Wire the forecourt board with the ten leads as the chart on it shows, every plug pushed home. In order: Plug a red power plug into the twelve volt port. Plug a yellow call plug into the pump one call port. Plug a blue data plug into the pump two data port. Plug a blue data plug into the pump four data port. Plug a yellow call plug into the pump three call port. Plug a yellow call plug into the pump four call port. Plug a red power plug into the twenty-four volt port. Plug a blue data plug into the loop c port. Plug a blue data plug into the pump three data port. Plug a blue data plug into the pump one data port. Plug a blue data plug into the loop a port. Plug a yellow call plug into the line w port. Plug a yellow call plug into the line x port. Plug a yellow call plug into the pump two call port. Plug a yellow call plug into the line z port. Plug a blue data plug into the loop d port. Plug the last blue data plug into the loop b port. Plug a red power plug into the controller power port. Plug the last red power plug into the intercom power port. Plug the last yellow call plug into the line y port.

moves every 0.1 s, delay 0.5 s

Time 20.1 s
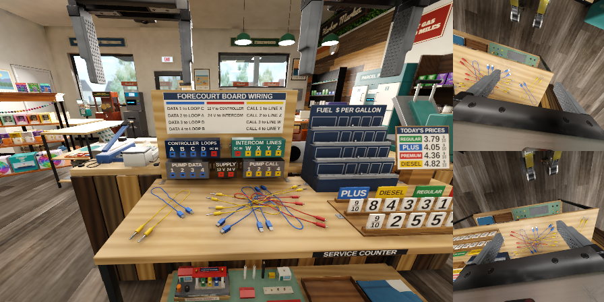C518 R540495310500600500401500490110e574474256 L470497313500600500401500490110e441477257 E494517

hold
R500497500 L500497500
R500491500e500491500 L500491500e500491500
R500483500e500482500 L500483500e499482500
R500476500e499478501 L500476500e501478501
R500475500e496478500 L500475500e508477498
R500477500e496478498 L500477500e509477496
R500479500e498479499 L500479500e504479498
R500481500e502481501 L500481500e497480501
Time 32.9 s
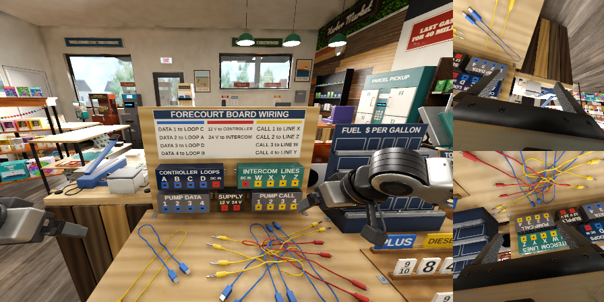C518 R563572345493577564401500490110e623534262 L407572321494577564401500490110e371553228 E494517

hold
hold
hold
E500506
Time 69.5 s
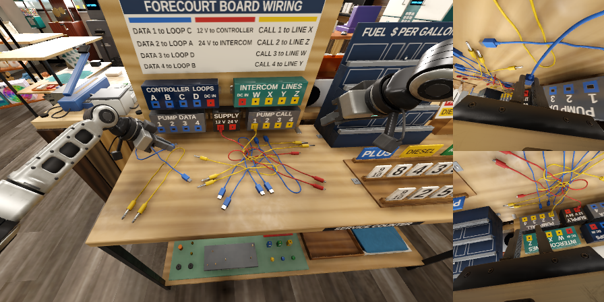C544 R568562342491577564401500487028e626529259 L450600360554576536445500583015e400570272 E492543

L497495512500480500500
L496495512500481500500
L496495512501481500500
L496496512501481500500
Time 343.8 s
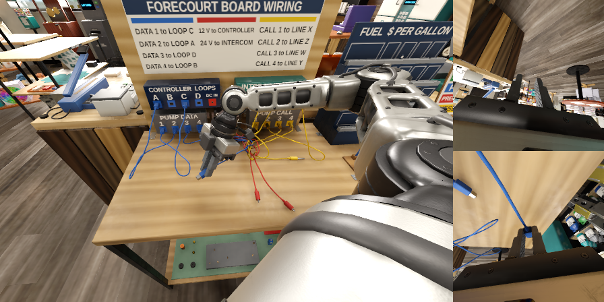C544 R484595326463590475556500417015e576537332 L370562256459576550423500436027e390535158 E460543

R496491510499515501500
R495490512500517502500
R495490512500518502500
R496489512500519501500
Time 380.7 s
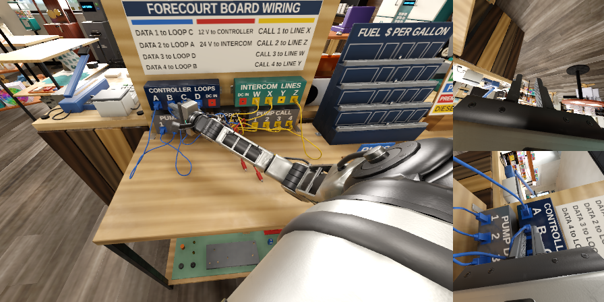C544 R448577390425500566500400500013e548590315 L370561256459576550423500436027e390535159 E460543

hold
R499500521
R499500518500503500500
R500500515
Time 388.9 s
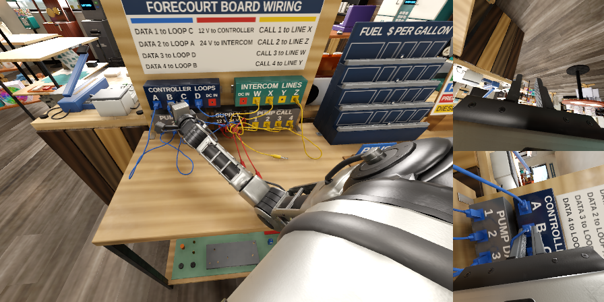C544 R448576391445500584500400500013e530599300 L370561256459576550423500436027e390535158 E460543

R494498501
R494498502
R493498505
R493498507500501501500
R492498509
R492498512501502501500
R492498513
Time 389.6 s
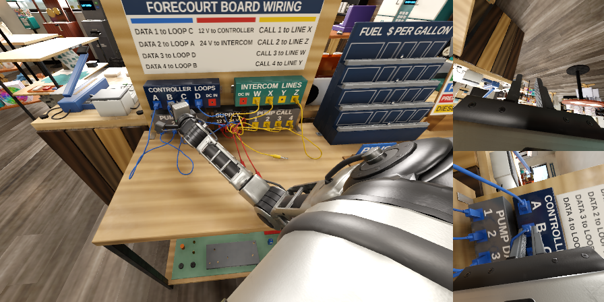C544 R448576392445500584500400500013e530598301 L370561256459576550423500436027e390535158 E460543

R491498514
R491498515500502500500
R491499516
hold
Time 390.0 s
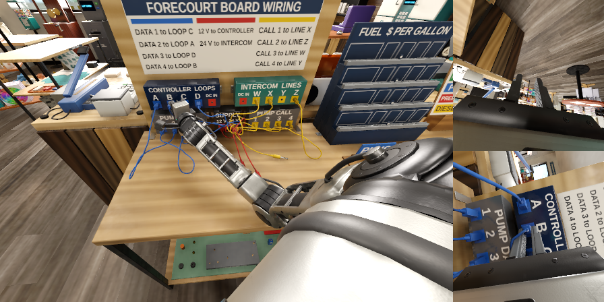C544 R448576394446500584500400500013e529598302 L370561256459576550423500436027e390535158 E460543

hold
R492499513
R492499511
R492499508501501501500
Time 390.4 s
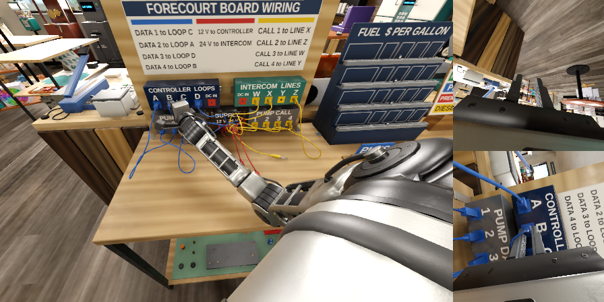C544 R447576395446501584500400500013e528597303 L370561256459576550423500436027e389535159 E460543

R493499504501500501500
R493499502e498498503
R493498501500499501500e498498503
Re496498501
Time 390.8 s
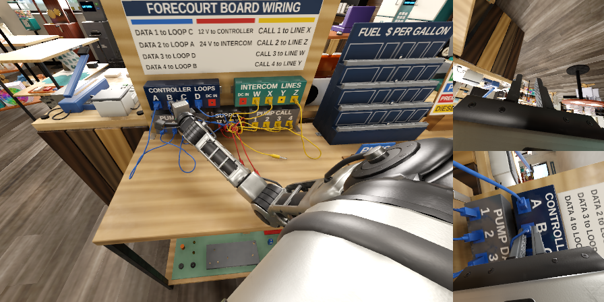C544 R447576395446500584500400500013e528597303 L370561256459576550423500436027e390535159 E460543

hold
hold
hold
R494499500501500500514
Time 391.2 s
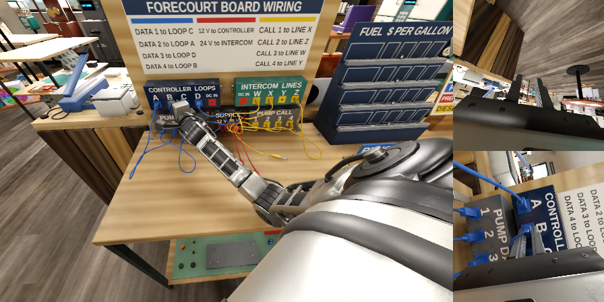C544 R448576394446500584500400500013e529597302 L370561256459576550423500436027e390535158 E460543

hold
hold
R495502500
R496502497499499500500
R499502493500499499500
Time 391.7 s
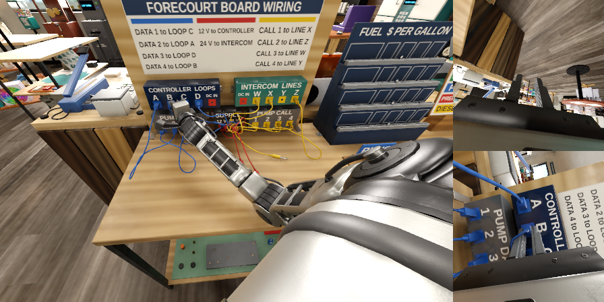C544 R448576394446500584500400500013e529597302 L370562256459576550423500436027e390535158 E460543

R504501486500498497500
R510501478500496494500
R513498471501493491500
R514495469501491488500
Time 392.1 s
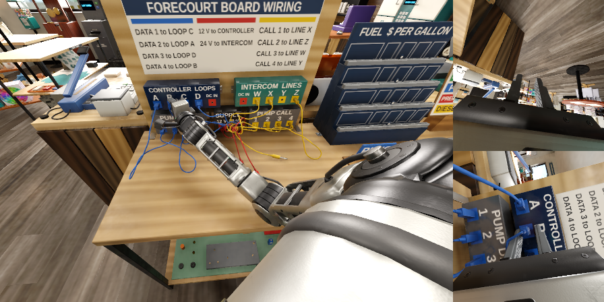C544 R447576394446499584500400499027e529597303 L370562256459576550423500436027e390535158 E460543

R514492470502489486500e548482522
R511496480501488484500
R510497484501488484497
R510496484501488485500
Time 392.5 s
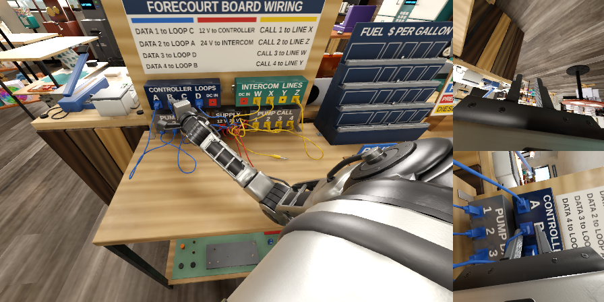C544 R450575390444502583495400500027e536598303 L370562256459577549423500436027e391535157 E460543

R510495484502488486500
R510495485502489486500
R509494485501489486500
R509494485501490486500
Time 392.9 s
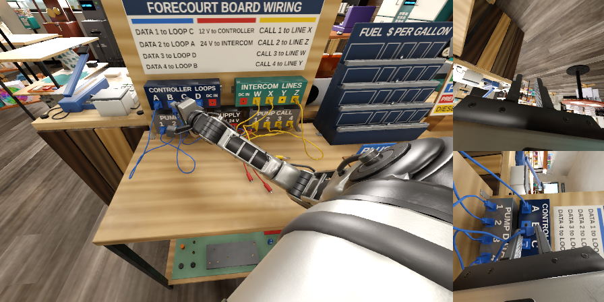C544 R455573380435511575480402496027e554591312 L370562256459576550423500436027e390535158 E460543

R508495487502491488500
R506498491501494492500
R503499495500497496500
R501499498
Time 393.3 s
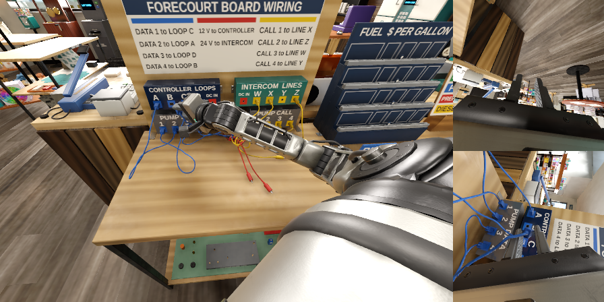C544 R459571373427525563460409489024e567577320 L370562256459576550423500436027e390535158 E460543

hold
hold
hold
R500500500500500500490
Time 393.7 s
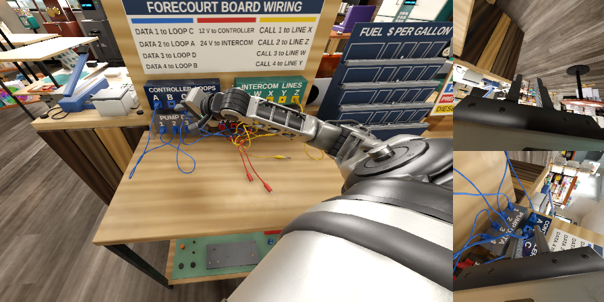C544 R463568367424538553445419480024e573566324 L370562256459576550423500436027e390535158 E460543

R500500500500500500490
R500500500500500500492
R500500500500500500492
R500500500500500500492
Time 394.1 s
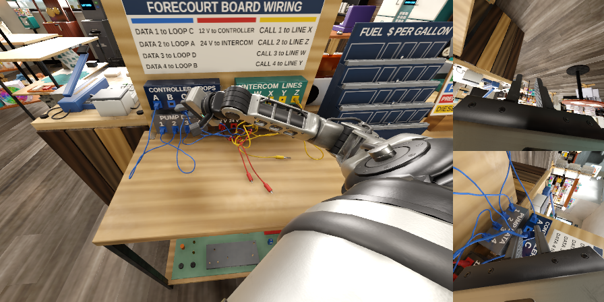C544 R464568366424539552444420479024e574565325 L370562256459576550423500436027e390535158 E460543

hold
hold
hold
hold
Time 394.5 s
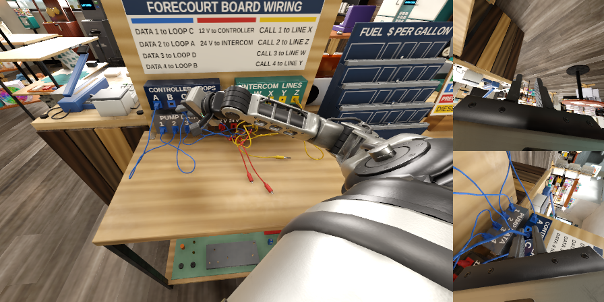C544 R464568366424539552444420479016e574565325 L370562256459576550423500436027e390535158 E460543

hold
R499501501501501498500
R497502503502502495500
R495503506504503491500
R493504509505504488500
R492505510506505486500
R492506510506506485500
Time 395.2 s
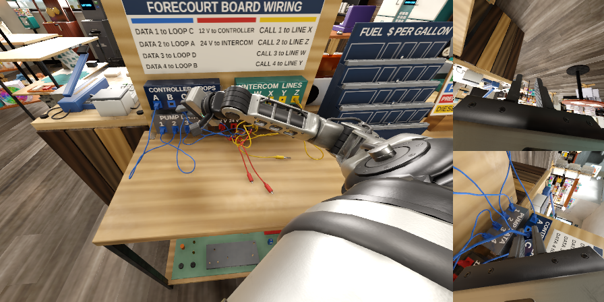C544 R464568366425539552444420479015e574565325 L370562256459576550423500436027e390535158 E460543

R493506510506506484500
R493505510506506484500
R492505510505505484500
R492505510505505484500
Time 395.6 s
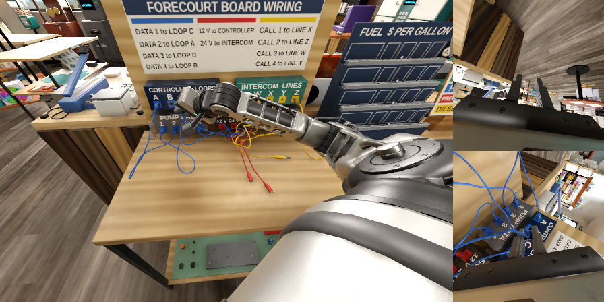C544 R461570369434546559432430478015e567567327 L370562256459576550423500436027e390535158 E460543

R492505510505505484500e470493506
R491505511505505485500e470492505
R491505512504505485500e469491504
R491506513504505485500
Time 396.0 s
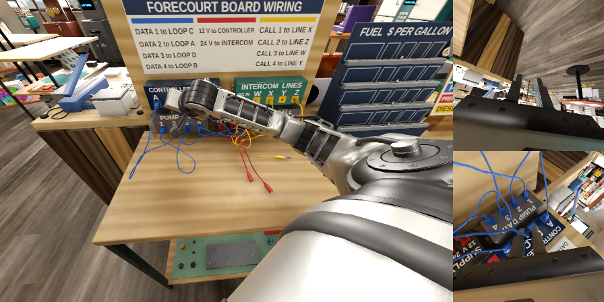C544 R458572373449554567417448479015e554568331 L370562256459576550423500436027e390535158 E460543

R491506514504505487500
R491506515503504489500
R491505516502503491500
R492505515502503493500
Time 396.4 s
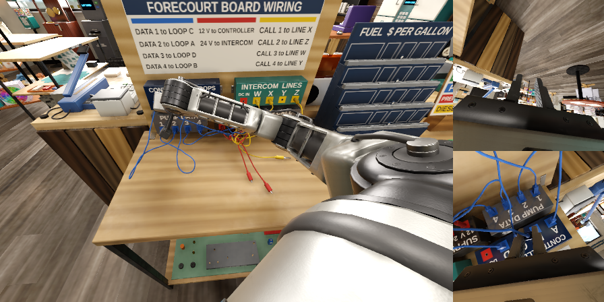C544 R454575379471559575405474483015e541565333 L370562256459576550423500436027e390535158 E460543

R494504511502502496500
R496502507501501498500
R497500503500500499500
hold
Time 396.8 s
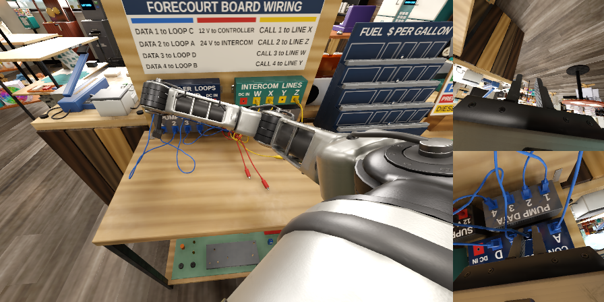C544 R451577384486559579401492488015e528562334 L370562256459576550423500436027e390535158 E460543

R499500499
hold
hold
R498500499
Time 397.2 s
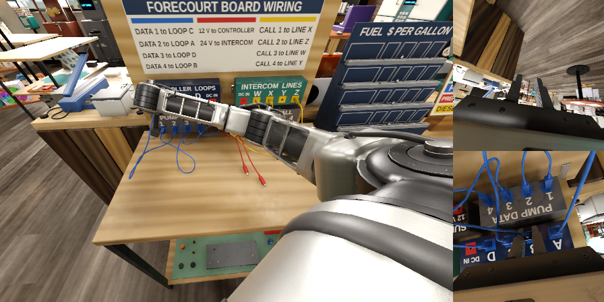C544 R449579390493558581400500492015e522561333 L370562256459576550423500436027e390535158 E460543

R498500499501500501500
R497499500
R496499501
R497499502
R498500502
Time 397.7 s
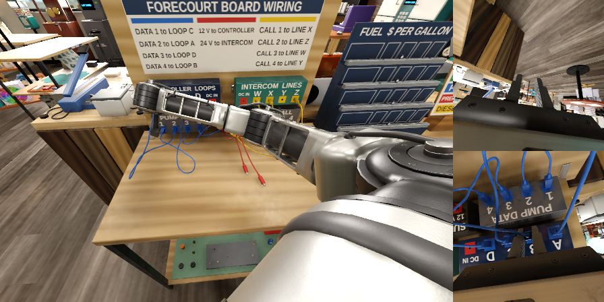C544 R449579390493558581400501491015e522560333 L370562256459576550423500436027e390535158 E460543

R498500503
R498499503
R498500503
R498500503
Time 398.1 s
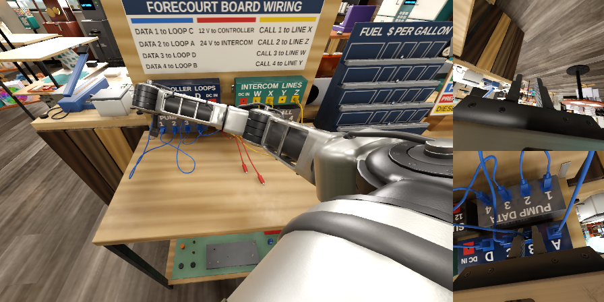C544 R448579390493557582400501492015e521560333 L370562256459576550423500436027e390535158 E460543

hold
hold
R498500502
R498500503
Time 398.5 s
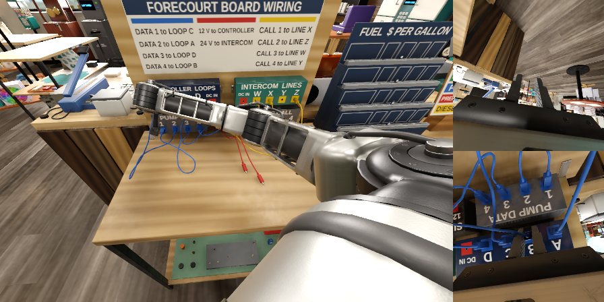C544 R448579392493557582400501492015e521560333 L370562256459576550423500436027e390535158 E460543

R497500505501500501500
R497500508
R497500508
R497500508
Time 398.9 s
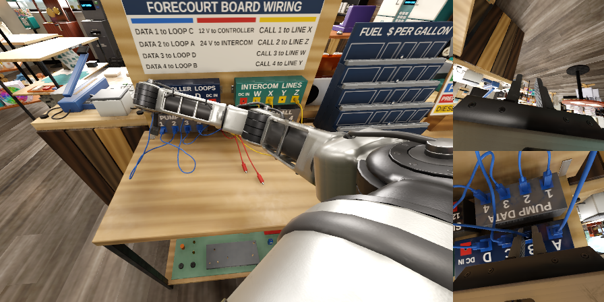C544 R448579392493557582400500492015e521560333 L370562256459576550423500436027e390535158 E460543

R498500507
hold
hold
hold
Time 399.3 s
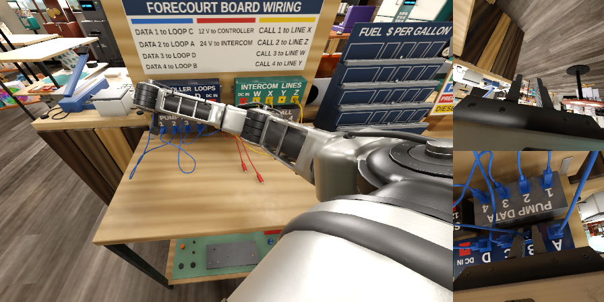C544 R447579393494557582400500492015e520560333 L370562256459576550423500436027e390535158 E460543

R498500502
R499500500501499501510
R499500500500499501507
R499501500500500500500
hold
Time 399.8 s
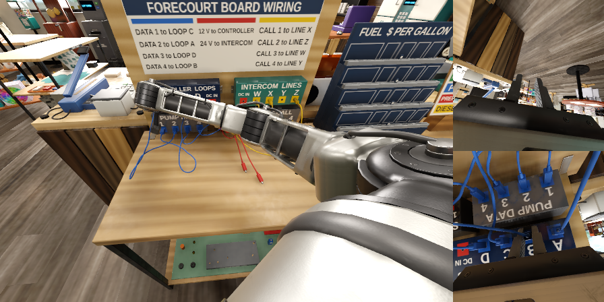C544 R447579394494557582400500492015e520560333 L370562256459576550423500436027e390535158 E460543

R500500499
R500500498
R501500496
R501500495
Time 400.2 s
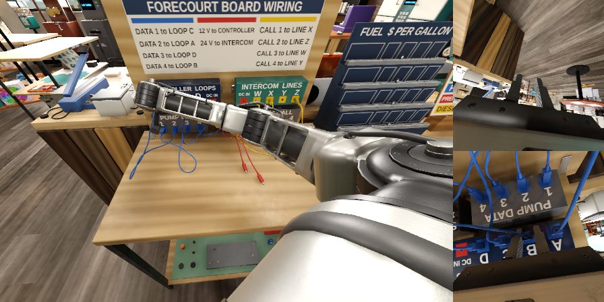C544 R447579394493557582400500491022e521560333 L370562256459576550423500436027e390535158 E460543

R501500496
hold
hold
R500501500500500500478
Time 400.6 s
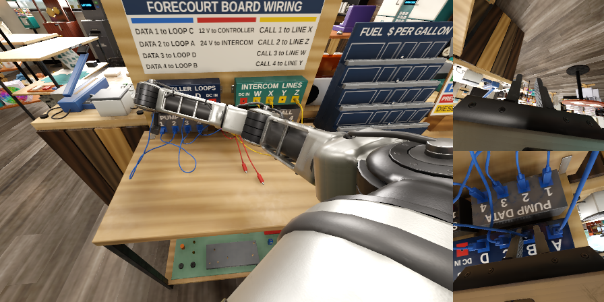C544 R447579393493556582400500491022e520560333 L370562256459576550423500436027e390535158 E460543

hold
hold
R499500500
hold
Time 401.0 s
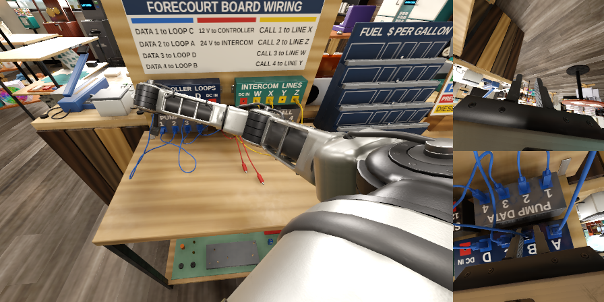C544 R448579392493556582400500491022e521560333 L370562256459576550423500436027e390535158 E460543

hold
R499500501
R499500502
R498500505501500500500
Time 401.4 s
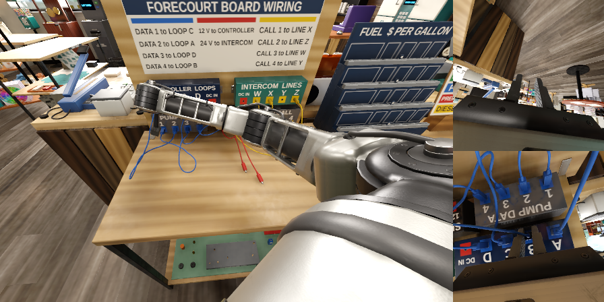C544 R448579392493556582400500491015e521561333 L370562256459576550423500436027e390535158 E460543

R498501508
R498501512502500501500
R498502515
R498502516
hold
R498502517
hold
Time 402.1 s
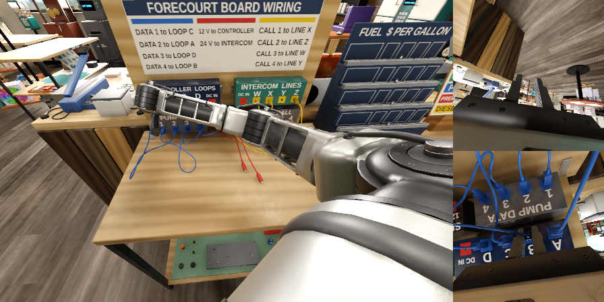C544 R447579393493556582400500491015e521561333 L370562256459576550423500436027e390535159 E460543

R498502515
R498501513
R498501510
R499501507501499500500
R499501505500499500500
R499500504
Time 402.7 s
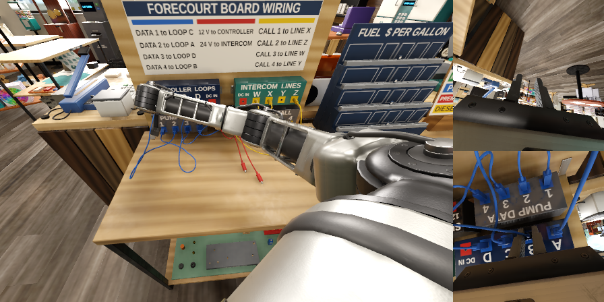C544 R447579393493556582400500492015e520561334 L370561256459576550423500436027e390535159 E460543

hold
hold
R499500503500500500512
hold
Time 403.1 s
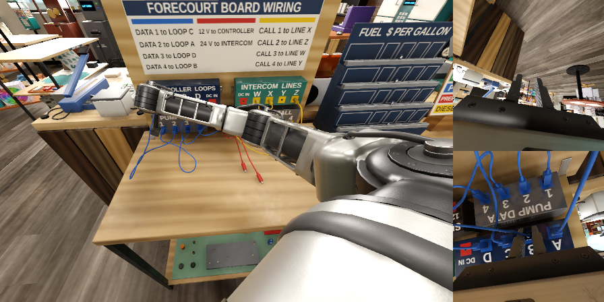C544 R448579393493556582400500492015e521561333 L370562256459576550423500436027e390535158 E460543

hold
R500500500
R500498498e501496502
R501494495
R503487489498499500500
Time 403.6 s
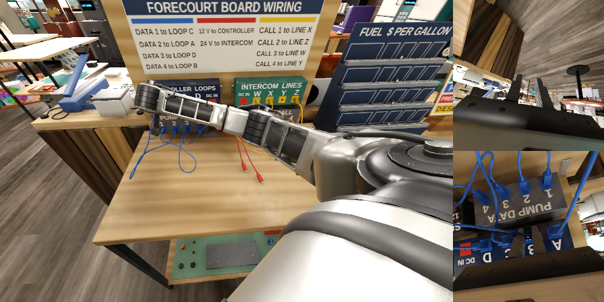C544 R448579392493556582400500491026e521561333 L370562256459576550423500436027e390535158 E460543

R506481482496497500500
R511479477495493499500
R516481473493488499500
R520485471492485498500
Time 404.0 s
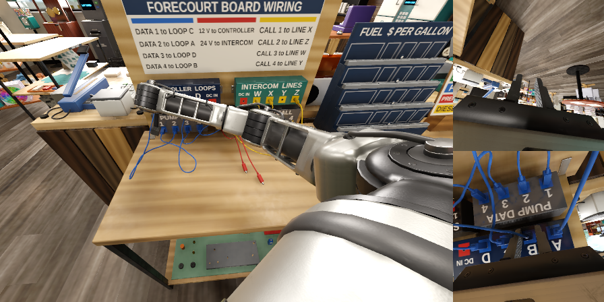C544 R447579393493556582400500491027e521560333 L370562256459576550423500436027e390535158 E460543

R520489473492483498500
R519492476493482497500
R518495479493482497500e533492503
R517498481493483496500e530493501
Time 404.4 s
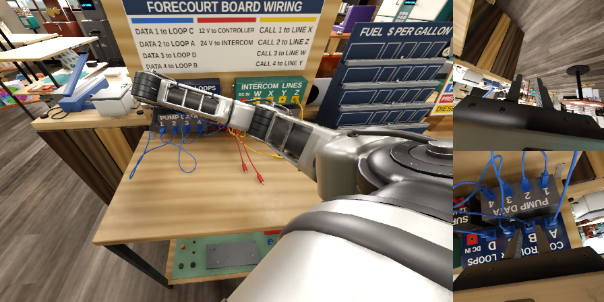C544 R450572385488560579401500486027e526558335 L370562256459576550423500436027e390535158 E460543

R514500485494483496500
R513503487495482496500
R513504489495482497500
R513503490495482496500
